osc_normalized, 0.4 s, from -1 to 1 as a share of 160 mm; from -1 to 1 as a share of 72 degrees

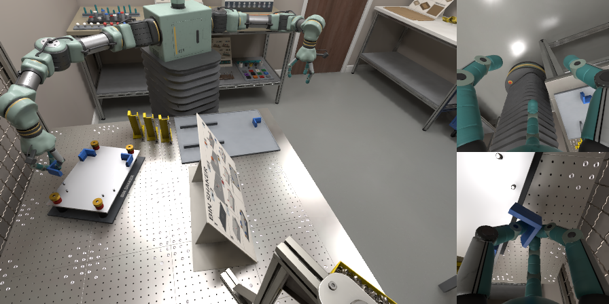R 382 -719 99, 0 0 -100, -77 -64 0, 7, tips 0 -16 146, 6 7 143, -7 7 143. L 486 422 180, 1 1 -100, 97 -23 0, 94, tips 0 55 146, 47 -27 147, -47 -27 147. Base. Camera 1195 -635 767, -55 47 -69, 61 79 6

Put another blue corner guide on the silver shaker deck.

[0.006, -0.001, -0.001, 0.000, 0.000, 0.000, 1.00, 0.000, 0.000, 0.000, 0.000, 0.000, 0.000, 0.000, 0.000, 0.000, 0.003, 0.002, -0.002, 0.002, 0.001, 0.000, -0.31, 0.000, 0.000, 0.000, 0.000, 0.000, 0.000, 0.000, 0.000, 0.000, -0.059, -0.339, 0.082]
